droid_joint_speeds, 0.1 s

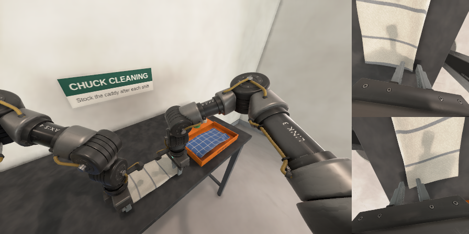R joints 107 11 -113 109 -67 9 72, 466 -88 34, -1 -1 -100, 91 42 -1, 30. L joints 106 16 -109 134 -69 1 140, 369 126 33, 0 0 -100, -91 -42 0, 30. Torso joints 675. Base. Camera 139 -18 542, 83 -16 -54, -20 -98 0

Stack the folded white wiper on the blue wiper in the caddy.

[-0.09, -0.04, -0.06, -0.05, 0.01, -0.12, -0.01, 1.00, -0.13, -0.01, -0.08, -0.02, -0.01, -0.21, -0.02, 1.00, 0.000, 0.000, 0.000, 0.00]
